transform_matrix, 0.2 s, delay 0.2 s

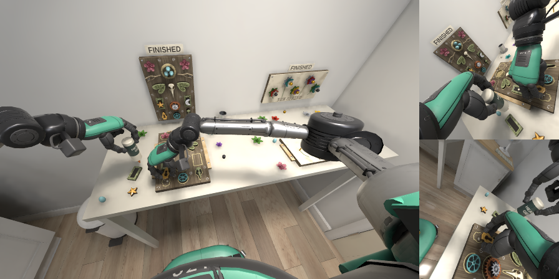R 389 75 62, -2 0 -100, 14 99 0, 21, tips 15 28 125, 24 63 126, 6 64 125, -10 41 61, -21 40 55. L 458 170 160, 14 -12 -98, -75 63 -19, 28, tips 15 -25 124, 24 -68 125, 6 -68 125, -10 -43 56, -22 -42 51. Base. Head -12 42. Camera 112 -16 498, 68 -15 -72, -21 -98 2
right matrix: -0.990 0.142 -0.019 0.389 0.142 0.990 0.002 0.075 0.019 -0.001 -1.000 0.062; gripper: 0.021; thumb: 0.015 0.028 0.125; index: 0.024 0.063 0.126; middle: 0.006 0.064 0.125; ring: -0.010 0.041 0.061; little: -0.021 0.040 0.055
left matrix: -0.646 -0.750 0.141 0.458 -0.763 0.635 -0.121 0.170 0.002 -0.186 -0.983 0.160; gripper: 0.028; thumb: 0.015 -0.025 0.124; index: 0.024 -0.068 0.125; middle: 0.006 -0.068 0.125; ring: -0.010 -0.043 0.056; little: -0.022 -0.042 0.051
base: 0.000 0.000 0.000
head: -0.210 0.736

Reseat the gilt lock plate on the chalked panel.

right matrix: -0.990 0.142 -0.021 0.424 0.142 0.990 0.002 -0.002 0.021 -0.001 -1.000 0.076; gripper: 0.006; thumb: 0.017 0.033 0.124; index: 0.023 0.060 0.126; middle: 0.006 0.062 0.124; ring: -0.010 0.041 0.060; little: -0.021 0.041 0.055
left matrix: -0.647 -0.750 0.141 0.417 -0.763 0.635 -0.121 0.111 0.001 -0.185 -0.983 0.152; gripper: 0.013; thumb: 0.016 -0.034 0.122; index: 0.023 -0.065 0.125; middle: 0.006 -0.064 0.124; ring: -0.010 -0.043 0.055; little: -0.021 -0.041 0.052
head: -0.210 0.734
